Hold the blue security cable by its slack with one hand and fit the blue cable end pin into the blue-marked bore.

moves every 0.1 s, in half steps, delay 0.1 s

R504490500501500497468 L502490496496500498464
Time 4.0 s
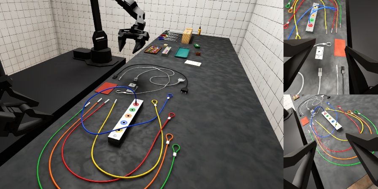C530 R446562332552560561573506432066 L483563453473569432411509544066

R507490503498498497500 L506490494498500497500
R510492505494496494500 L510488489498498497500
R513498513488488491500 L512492481
R514506522479480489500 L514498473500496496500
R513516532474474488500 L514506466501496494500
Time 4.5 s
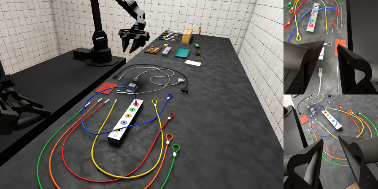C530 R447563333550562560576501436034 L484563452474569432410509544030

R510522539469470488500 L517512459504494495500
R511524540467468488500 L521518450504492495500
R511522540466468486500 L525520445504492495500
R513522539466468486500 L526522439506492494500
R513524539466466486500 L525524438506490494500
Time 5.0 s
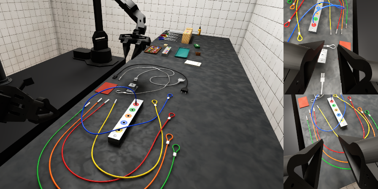C530 R447570341541573555588484455034 L487569443478573435408508539030

R514524538467466488500 L524524436506490494500
R514524538467466488500 L524522436506490494500
R515524540467468488500 L527522437507492496500
R514524541466468486500 L527522437505492497500
R515524543467466485500 L527524437504492495500
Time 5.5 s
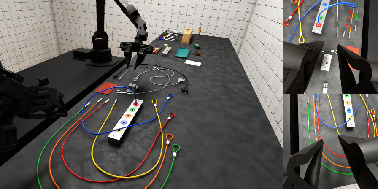C530 R448577348533583545594472482034 L491576432483577438406506533030

R515524543467464485500 L524526436506490494500
R515524543468466487500 L524526436506490494500
R515524543467466488500 L524526436506492494500
R513524544467466488500 L524524436504492495500
R512524542467464488500 L526522435504492495500
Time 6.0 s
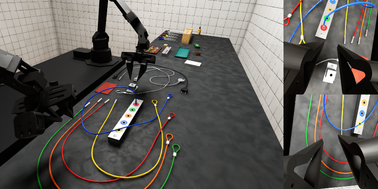C530 R449585356529590532593466512034 L495584421488581442404505527030

R512524542467464488500 L524520436504492495500
R512526542467464488500 L523518439504492495500
R512526542467466488500 L520514445504494495500
R512524542469468488500 L518508453501496494500
R512516535475472490500 L514500466500498496500
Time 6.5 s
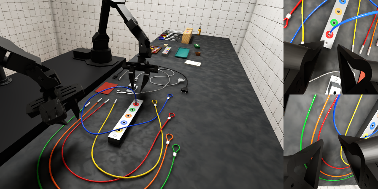C530 R450592363528595516585468541034 L498591411492584446403505522030

R511510526480478491500 L512494474500498496500
R511502517
hold
hold
hold
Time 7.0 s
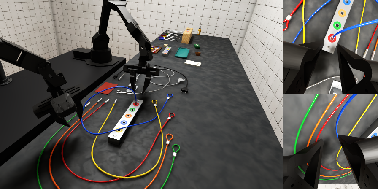C530 R450595366529595510580470551034 L499592409493585447402505521030

R511492510501498494497 L500486488496500498490
R514496510501498494494 L500490486494500499500
R517506513502498492500 L497496480
R521512515503498489500 L497502476
R528518518503498486500 L497506472
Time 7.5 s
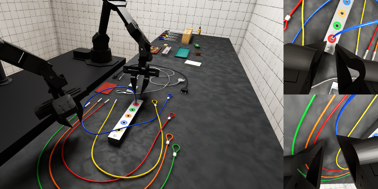C530 R452597366531594510580468551028 L499593408493585447402505521020

R529520520502498485495 L496508467494500499500
R530520519502498485500 L499508468
R529516520502496485497 L500506469
R525510518502496487500 L500500474
R519504516503496489500 L502494477496500498500
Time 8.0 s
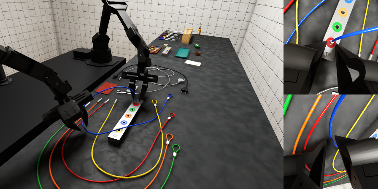C530 R457602369539592510577462551020 L498598404493584447402504521020

L502490480
hold
hold
R506490510502498496480
hold
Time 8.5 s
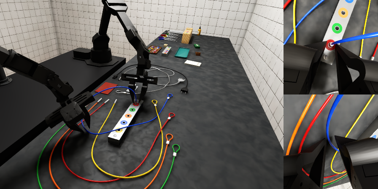C530 R458603369541591511576460552003 L497599403493585447402504521020

hold
hold
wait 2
L504482491496500498480
hold
hold
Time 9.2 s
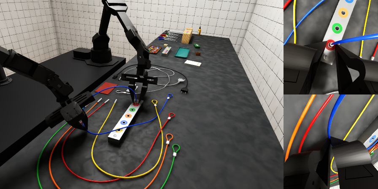C530 R458603369541591511576460552002 L497599403493585447402504521007

hold
hold
hold
L504458488493500497500
L506436487492500495500
L506424487
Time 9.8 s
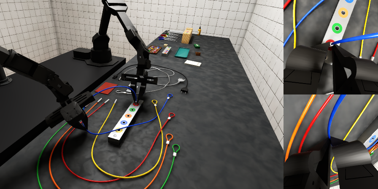C530 R458603369541591511576460552002 L497599403492585448402504521007

L506418487
L506416487
L506422487
L506422487
L506424487
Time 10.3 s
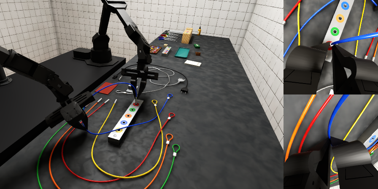C530 R458603369541591511576460552002 L497592403492585448402504521007

hold
hold
hold
hold
R504484507 L501466483493502497500
R502478503505500492500 L496480474497502499500
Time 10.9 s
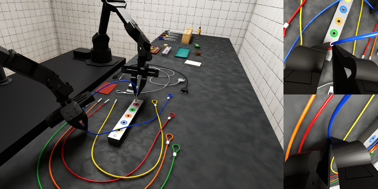C530 R458603369541591511576460552002 L497590403492585448402504521007

R503474501506500491500 L487484456499504498500
R501472497507500489500 L477490436499506498500
R502466496508500486500 L469484420
R502466492508502483500 L463480410496508498500
R503466489509502480500 L464476407496508498500
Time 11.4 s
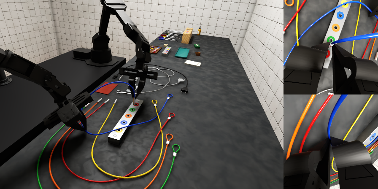C530 R457602368544589511575457550002 L494590394491585449403503523007

R503468489509502480500 L467476408496508498500
R502468492509500480500 L472478416496508498500
R502468492510500482500 L477482429
R501470494508500483500 L484488447
R500470496508498486500 L490490461
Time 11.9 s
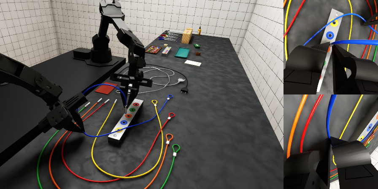C530 R456600365552584513572448545002 L488590379489586449404503527007

R502472499506498487500 L495490473
R503474501 L499486479
hold
L497480488
hold
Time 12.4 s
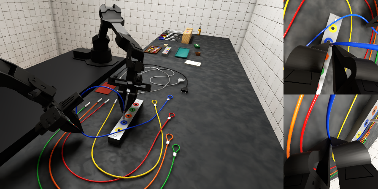C530 R456599363556582514570444544002 L488592376489586449404504527007

hold
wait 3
L496482486
L497486480
L498490478
L498490478
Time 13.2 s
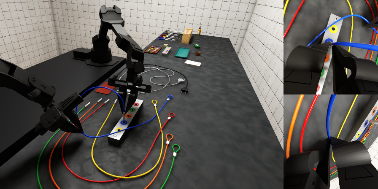C530 R456599363556581515570444545002 L488593375489586449404504527007

L496490482
L495488484496502498500
L494490487
L494492490497502499500
L495492491
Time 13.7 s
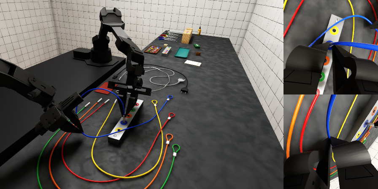C530 R456599363556581515570444545002 L488594373489586449404504528007

L495492491500502500500
hold
L495484489
L495484489
hold
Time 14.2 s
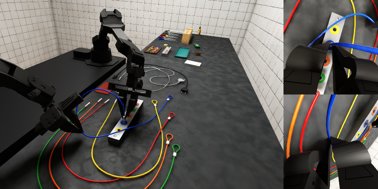C530 R456599363556581515570444545002 L488596373488586451404503528007

hold
hold
L494494494493500500500
L494506499491498501500
L494512499
L494500499
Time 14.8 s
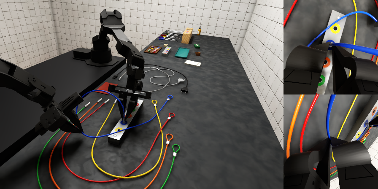C530 R456599363556581515570444545002 L488599373488586450404503528007

L493504500497500499500
L494510501
hold
hold
hold
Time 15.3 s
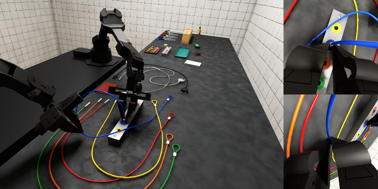C530 R456599363556581515570444545002 L488599373488584447404503526007

hold
L494498499499502498500
L496488493496500498511
L497486492494500499500
L496480490
R503484505502500496500 L503468493493500497500
R502490503 L506454499491500496500
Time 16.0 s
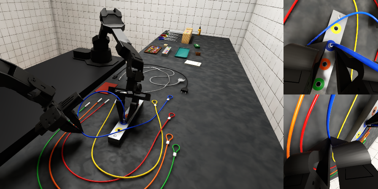C530 R456599363556581515570444545002 L488599373489584447404504526018

R501498502501500497500 L511448510
R501504502500500500534 L513444520
R501508502 L519438531493498497500
R501506502500498500500 L524430535493498497522
R505494504502498496500 L522424540497498495500
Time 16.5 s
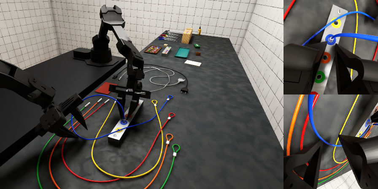C530 R456601363556582514570444544036 L489598378488584448404503527019

R505480504504500495500 L520418544501498494500
R496468498 L517414546505500492500
R484452493502500496500 L516412549505500492500
R470428490 L517412551505500492500
R457414491502502496500 L519412549505500492500
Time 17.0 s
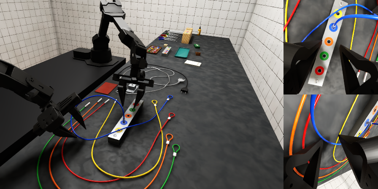C530 R454597362557581514569444545036 L491590388490588453404504527040

R449408494 L518416548505500492500
R448412492 L514418545503500493500
R458426493 L510426536501500494500
R472444493 L509434525499498494500
R485462495503502498500 L508446514497498495500
